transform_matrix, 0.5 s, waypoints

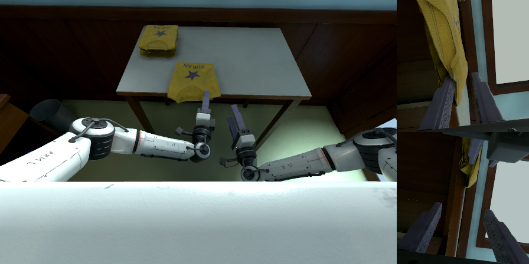R 510 -143 758, 99 15 -1, 1 0 100, 70. L 581 -38 784, 99 -13 -1, 1 0 100, 30. Base. Head 0 60. Camera 136 0 1256, 50 0 -87, 0 -100 0
right matrix: -0.146 0.012 0.989 0.510 0.989 0.000 0.146 -0.143 0.002 1.000 -0.012 0.758; gripper: 0.070
left matrix: 0.133 0.013 0.991 0.581 0.991 0.005 -0.133 -0.038 -0.007 1.000 -0.013 0.784; gripper: 0.030
base: 0.000 0.000 0.000
head: -0.002 1.050

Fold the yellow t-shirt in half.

right matrix: -0.146 0.011 0.989 0.510 0.989 -0.001 0.146 -0.142 0.002 1.000 -0.011 0.758
left matrix: 0.132 0.005 0.991 0.593 0.991 -0.004 -0.132 -0.039 0.003 1.000 -0.005 0.786; gripper: 0.015
